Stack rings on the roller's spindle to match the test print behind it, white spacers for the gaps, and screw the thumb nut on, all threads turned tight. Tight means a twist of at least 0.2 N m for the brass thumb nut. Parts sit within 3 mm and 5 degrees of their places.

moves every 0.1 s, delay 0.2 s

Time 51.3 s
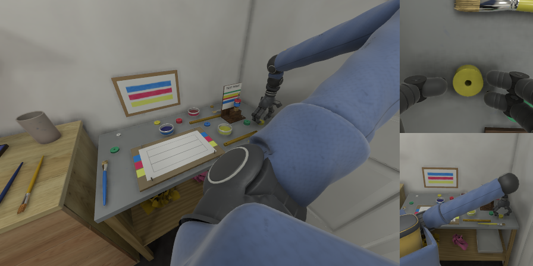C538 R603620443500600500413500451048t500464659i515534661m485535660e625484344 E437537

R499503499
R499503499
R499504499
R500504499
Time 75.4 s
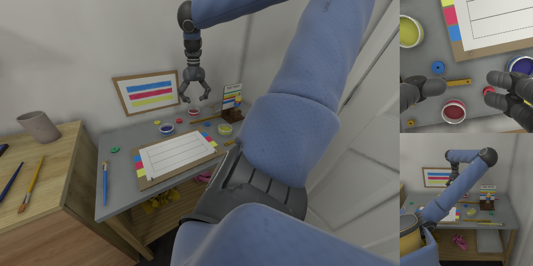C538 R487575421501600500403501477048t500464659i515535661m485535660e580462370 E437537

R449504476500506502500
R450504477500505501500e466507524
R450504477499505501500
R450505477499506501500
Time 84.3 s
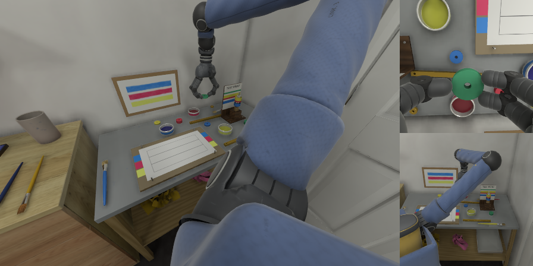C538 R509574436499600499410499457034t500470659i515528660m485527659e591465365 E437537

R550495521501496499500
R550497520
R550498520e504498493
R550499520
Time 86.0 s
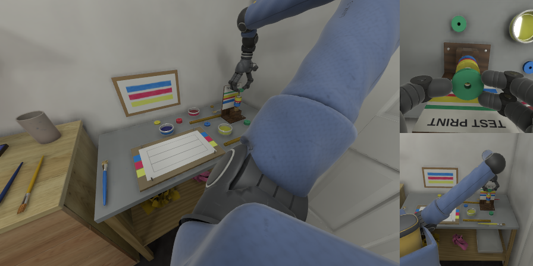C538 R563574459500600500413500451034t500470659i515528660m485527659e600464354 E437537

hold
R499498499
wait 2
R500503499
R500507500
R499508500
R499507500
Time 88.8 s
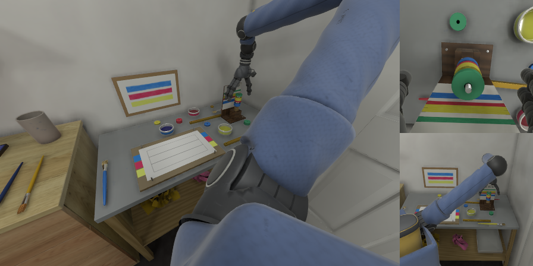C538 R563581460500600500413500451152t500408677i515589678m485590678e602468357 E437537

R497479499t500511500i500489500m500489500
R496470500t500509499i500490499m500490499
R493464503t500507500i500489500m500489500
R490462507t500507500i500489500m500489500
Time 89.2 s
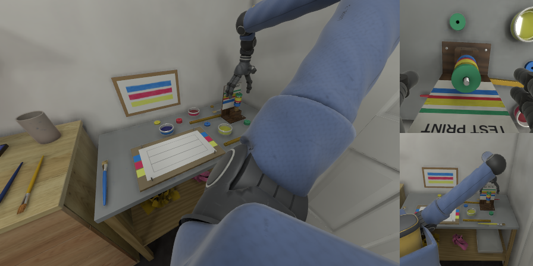C538 R562576460500600500413500451135t500420677i515577678m485578678e600466356 E437537

R488464512t500506500i500488500m500488500
R486468517t500507500i500489500m500489500
R484475521500499500500t500507500i500489500m500489500
R482482524t500508500i500488500m500488500
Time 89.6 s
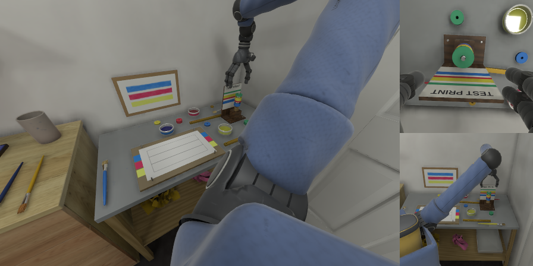C538 R557561464500600500413500452112t500429677i515563678m485564678e593459356 E437537

R482490525t500509500i500488500m500488500
R482498524t500509500i500488500m500488500
R482507523t500509500i500488500m500488500
R482515523t500509500i500488500m500488500
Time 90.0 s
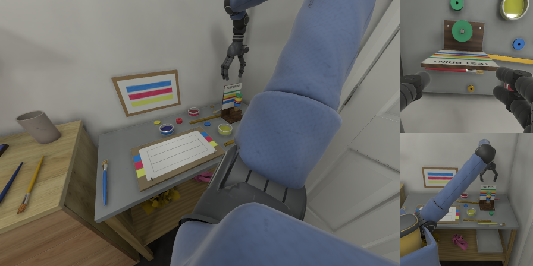C538 R550555475500600499413500451089t500438677i515550678m485550678e580457363 E437537

R482522523t500509500i500488500m500488500
R483528521t500511500i500488500m500488500
R483532519t500511500i500494500m500494500
R485535516t500512500i500495500m500495500
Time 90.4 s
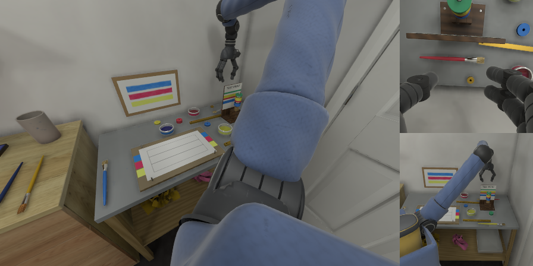C538 R543563485500600499413500451064t500449677i515536678m485536678e572461374 E437537

R486535515t500512500
R487536513i500499500m500499500
R487537512t500503499i500496499m500496499
R488538512t500504500i500499500m500499500
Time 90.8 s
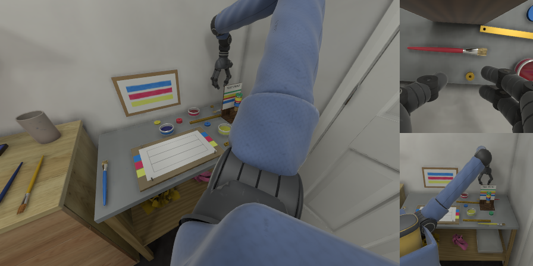C538 R536578492501600499413500451044t500463677i515530678m485530678e569471383 E437537

R489538512t500503499i500498499m500498499
R488538511t500506498i500497499m500497499e491527522
R488537511t500502500i500501500m500501500e491527521
R489534510e491527519
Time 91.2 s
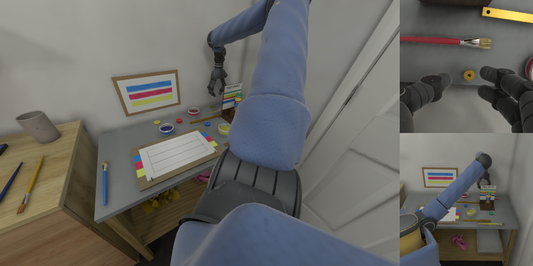C538 R531595498500600499413500451037t500468676i515528678m485528678e567481392 E437537

R491530508
R493523507
R494516505
R496512503
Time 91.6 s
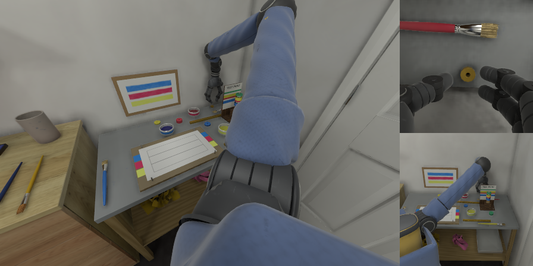C538 R527610502500600499413500451037t500469677i515529678m485529678e563489398 E437537

R497507501
hold
hold
hold
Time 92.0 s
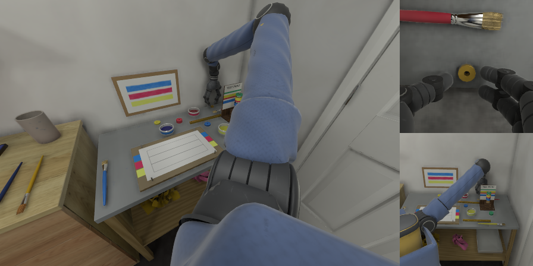C538 R525615504500600500413500451037t500469677i515529678m485529678e562494401 E437537

hold
hold
R501498498
hold
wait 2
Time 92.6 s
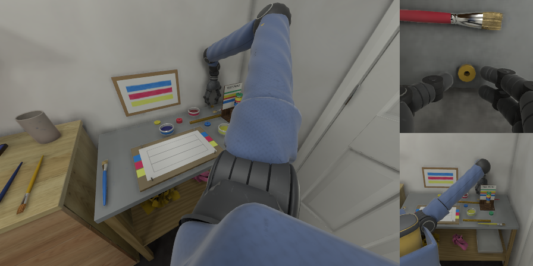C538 R525615504500600500413500451037t500469677i515529678m485529678e562494401 E437537

R501499498
R502500498
R502502497
R501502497
R501503497
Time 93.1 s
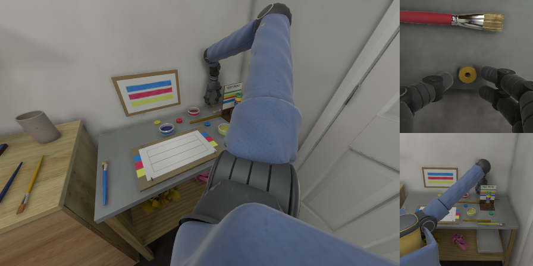C538 R526615504500600500413500451037t500469677i515529678m485529678e562494401 E437537

R501503498
R501503498
R501503499
R500503499
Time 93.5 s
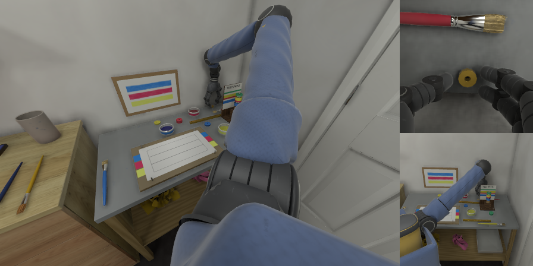C538 R526618503500600500413500451037t500469677i515529678m485529678e563495401 E437537

R500504499
R500503498
R501501498
hold
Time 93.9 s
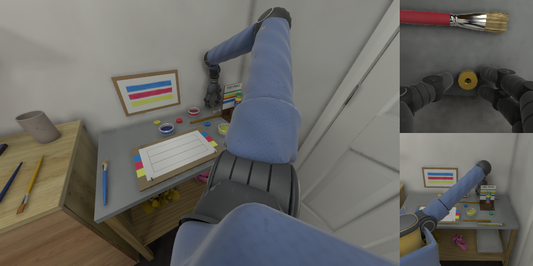C538 R526620503500600500413500451037t500469677i515529678m485529678e564496402 E437537

hold
Rt500501500
Rt500509500i500491500m500491500
Rt500512500i500489500m500489500
Rt500512500i500488500m500488500
Rt500502500i500499500m500499500
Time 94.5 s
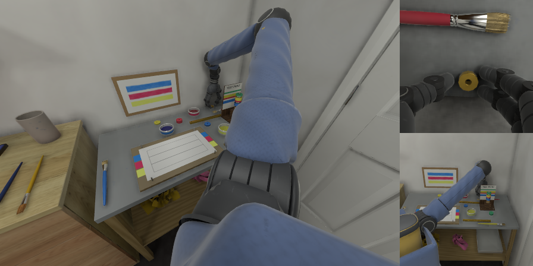C538 R526620503500600500413500451025t500476677i515523678m485523678e564497402 E437537

Rt500504498i500499499m500498499
Rt500507497i500497498m500496498
Rt500507497m500495498
Rt500508498i500494499m500493498
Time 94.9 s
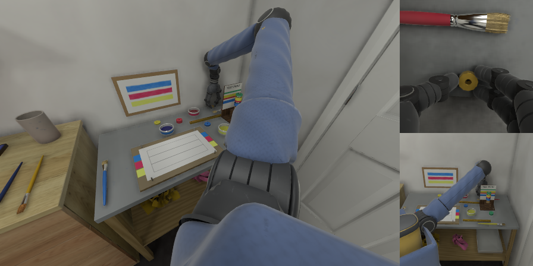C538 R526620503500600500413500451020t500478677i515521678m485521678e564496402 E437537

hold
Rt500507498
Ri500495498
R501493498500498500500
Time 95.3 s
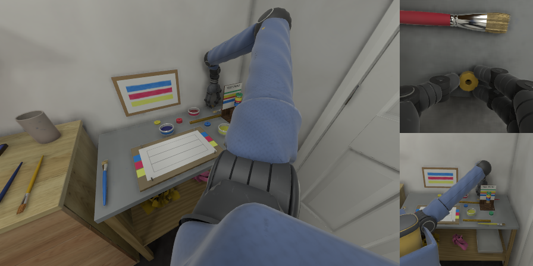C538 R526620503500600500413500451019t500479677i515520678m485521678e564497402 E437537

R502484496500494500500
R504470495500488500500
R507458493500481500500
R508450491500473500500
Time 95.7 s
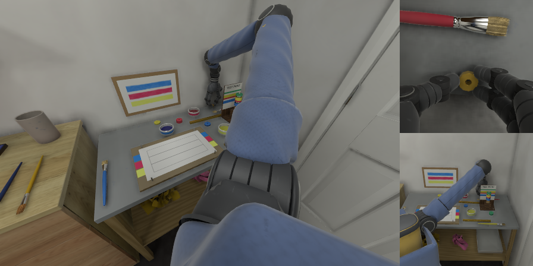C538 R526617502500600500416500446018t500479677i515519678m485521678e564495401 E437537

R508447490500467500500
R509446490500464500500
R510448489500462500500
R511450488500460500500
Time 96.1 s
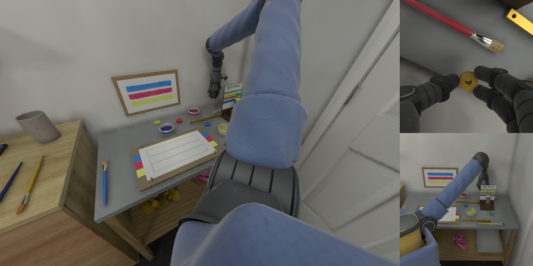C538 R530596500500600500445500417018t500479677i515519678m485521678e561480393 E437537

R512452486500460500500
R513455484500460500500
R515458481500460500500
R517461478500460500500
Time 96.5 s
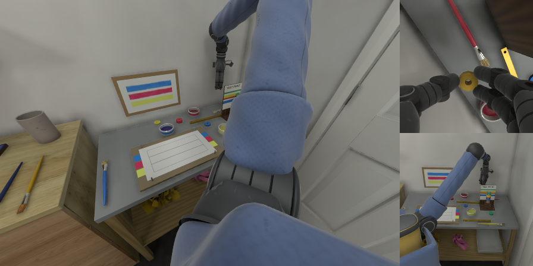C538 R534576495500600500499500400018t500479677i515519678m485521678e555463382 E437537

R519463475500460500500
R520469472500462501500
R521476471500466501500
R522483470500468500500e508485478
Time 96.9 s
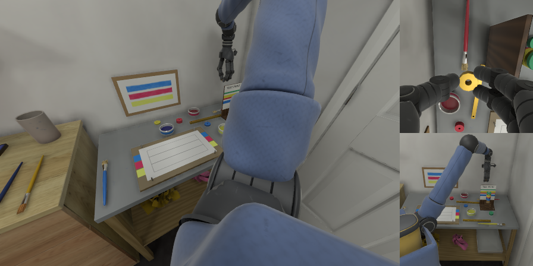C538 R542559485500600500560500420018t500479677i515519678m485521678e550445365 E437537

R524490467500468500500e527494480
R526497464500467500500e542501482
R527508465500469500500e543506485
R524517469500472500500e537508489
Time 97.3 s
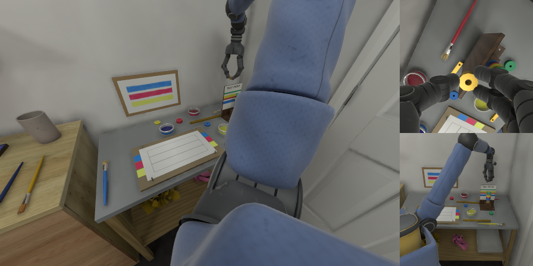C538 R551555473500600500587500451018t500479677i515519678m485521678e556440356 E437537

R519524475499477500500e534513497
R515525481499482499500e533518503
R510520487500488499500e526517506
R506513491500493500500e517513506
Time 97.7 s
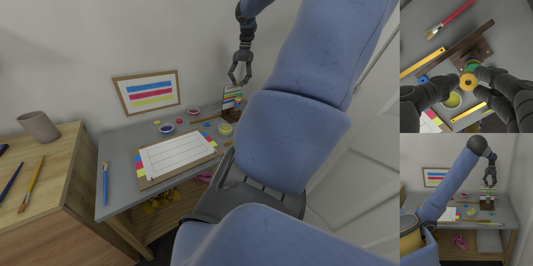C538 R561565461500600500600500490018t500479677i515519678m485521678e577444348 E437537

R502505495500497500500e507508507
hold
hold
hold
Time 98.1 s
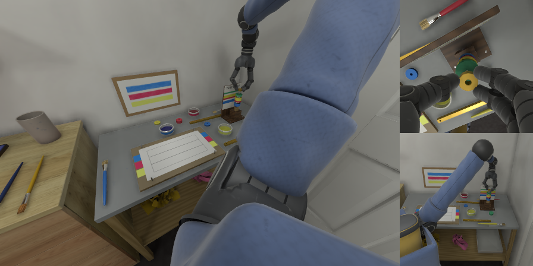C538 R562569459500600500600500497018t500479677i515519678m485521678e582447348 E437537

hold
R501502500e504508509
R501505500e509512511
R501507500e511514511
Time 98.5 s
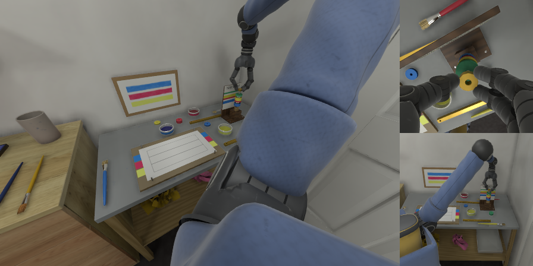C538 R562569459500600500600500497018t500479677i515519678m485521678e582447348 E437537

R501506499e510513511
R500505499e510513510
R500504499e510513510
Re506510508
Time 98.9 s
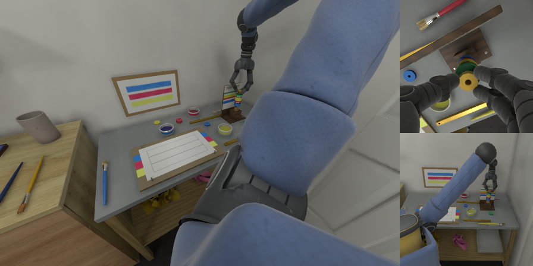C538 R562573459500600500600500497018t500479677i515519678m485521678e587452351 E437537

hold
hold
hold
R500500498500522500500t500509497m500492498
R500500498499544500500m500492497
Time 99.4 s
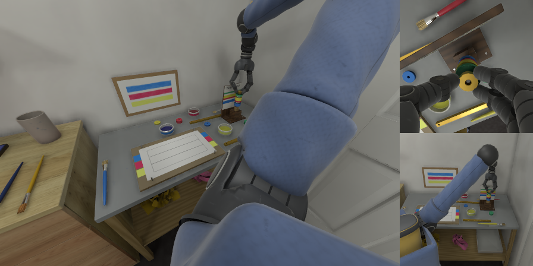C538 R562573460500600500600500497018t500479677i515519677m485521678e589453351 E437537

R501500499499553500500
R501500500499554500500
R501500500500554500500i500495499
R501500499500554500500
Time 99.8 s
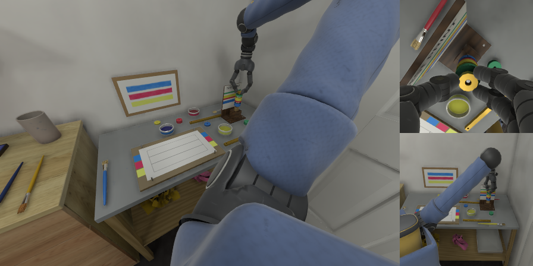C538 R562573459500600500587500450018t500479677i515519677m485520678e594458353 E437537

R501499499499553500500
R501500499499552500500
R501500499499552499500
R501499499499552500500
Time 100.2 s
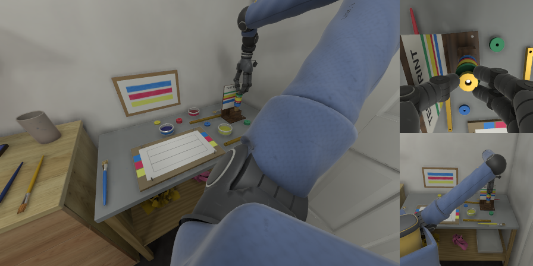C538 R563573460499600500527500404018t500479677i515519678m485520678e602466355 E437537

R501500499499552500500
R501500498499550500500
R501500498499547500500
R500500498500542500500e504511507
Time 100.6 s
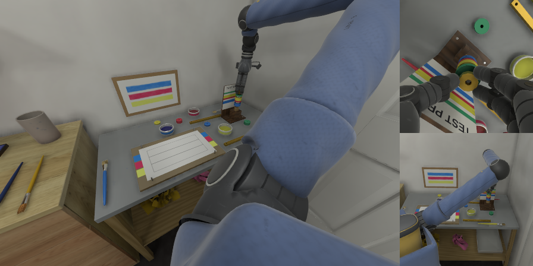C538 R563573460500600500454500411018t500479677i515519678m485520678e607474357 E437537

R500499499500526499500
R500499499500510499500
R500500499
hold
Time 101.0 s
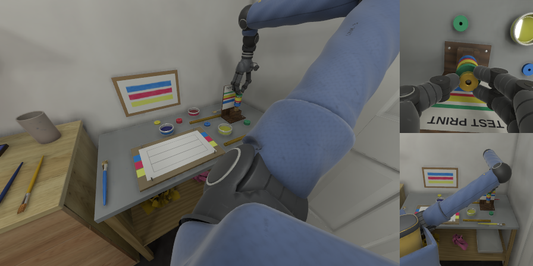C538 R563573459500600500414500450018t500479676i515519678m485521678e609477358 E437537

Rm500493498
Rt500497502i500506502m500503502
Rt500473507i500526506m500521506
Rt500451507i500546507m500544507
Rt500442500i500564498m500553502
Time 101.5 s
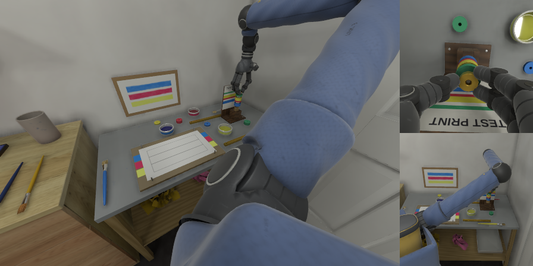C538 R563573459500600500413500451022t500478677i515521679m485522679e609477358 E437537

Rt500453494i500539497m500549495
Ri500527493m500531493
Rt500491497i500512496m500517495
Rt500495497
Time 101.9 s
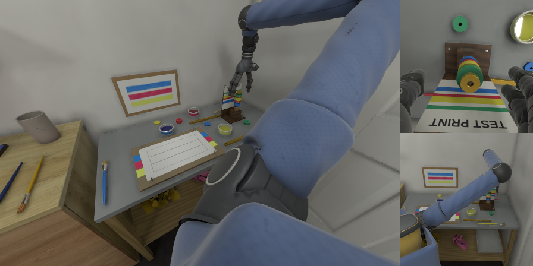C538 R563574459500600500413500451132t500421681i515578682m485573683e609477358 E437537

R499498498t500497498e497499503
R493498494e493492500
R485498489e489484497
R477498485e484478494
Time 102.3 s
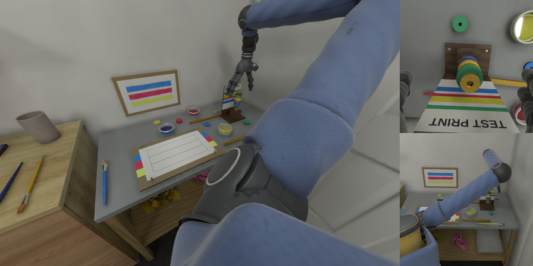C538 R563574459500600500413500451152t500409677i515590678m485590679e609477358 E437537

R474498482e487482495
R474499482e494493498
R477499483
R484500483
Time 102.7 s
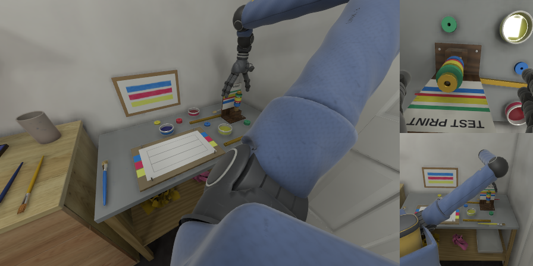C538 R555573454501600500413501451152t500408676i515590678m485590679e604468355 E437537

R490498482
R491498483
R489498486
R486499491t500501501
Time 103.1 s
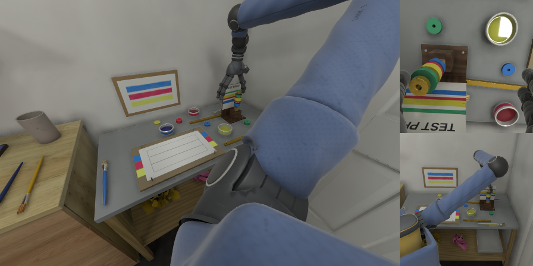C538 R548574447501600501413501451152t500408676i515590678m485590679e605467352 E437537

R483499496
R483499502t500503502
R485499508t500504502
R488499515
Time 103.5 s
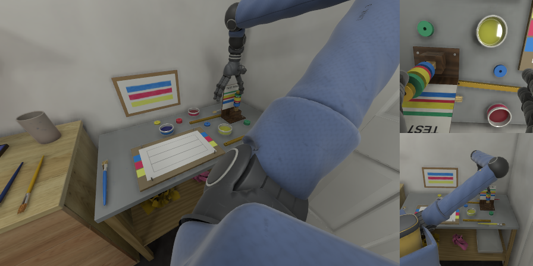C538 R542573443501600501412501452152t500405675i515590678m485590679e605468353 E437537

R492500520
R497500523
R502501524
R507502522t500494498
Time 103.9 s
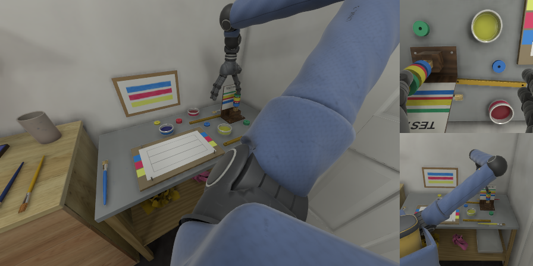C537 R539573447502600499409501459152t500412679i515590678m485590679e600468359 E437537

R510503519t500489496
R512504514t500484493
R512505508501484504500t500480492
R509506501t500475490
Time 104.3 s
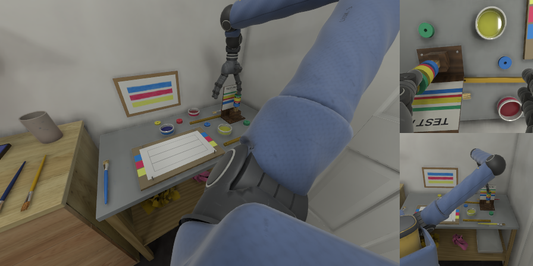C537 R543572450503600499407503463144t500424683i515590678m485590679e600468361 E437537

R504504494t500475489
R496498485t500489494
R491493481t500497498
R487495486t500508504
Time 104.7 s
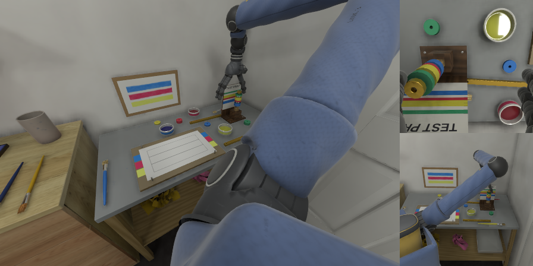C538 R547575447501600499411500454152t500399672i515590678m485590679e605468352 E437537

R485499493t500511506
R485501502t500511506
R485500507t500510505
R487500513t500510505
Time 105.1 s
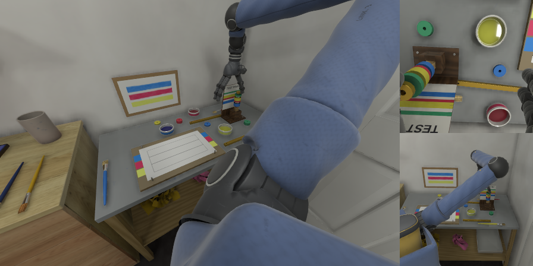C537 R543573443500600500413501452152t500401673i515590678m485590679e606468353 E437537

R490500519t500507503
R496501522t500504501
R500502524
R505503523t500498499
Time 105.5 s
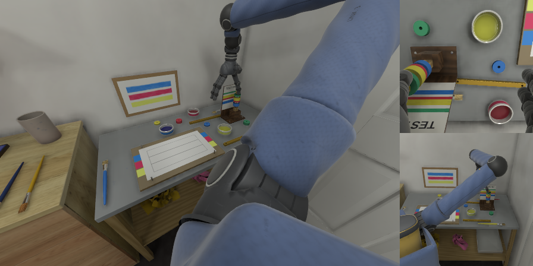C537 R539573446502600499409501458152t500411678i515590678m485590678e602468358 E437537

R509504520t500493497
R512505515t500487496
R512506509t500482494
R510507502t500476492
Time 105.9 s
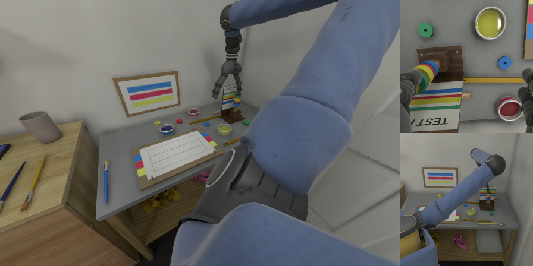C537 R543572450503600499407503463143t500424682i515590678m485590678e600468361 E437537

R505506496t500475490
R498500488t500488494
R492494482
R488494484t500501501
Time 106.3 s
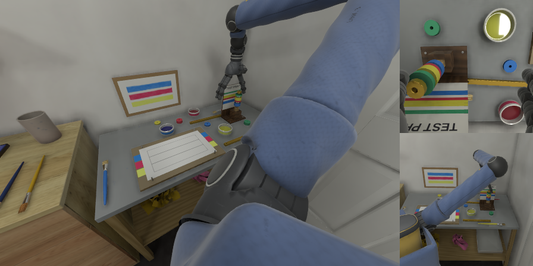C538 R547575448501600500411501455152t500401674i515590678m485590678e605468353 E437537

R486498491t500507504
R484500500t500510505
R485500506t500510504
R486500512t500511505
